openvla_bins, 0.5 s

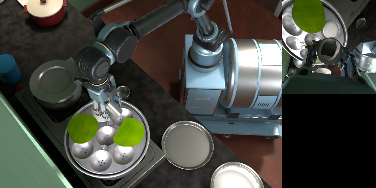R -114 49 1111, 10 56 83, 51 -74 44, 58. Camera 1317, -2 -51 -86

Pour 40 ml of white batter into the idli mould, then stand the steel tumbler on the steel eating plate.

129 128 129 128 128 128 43
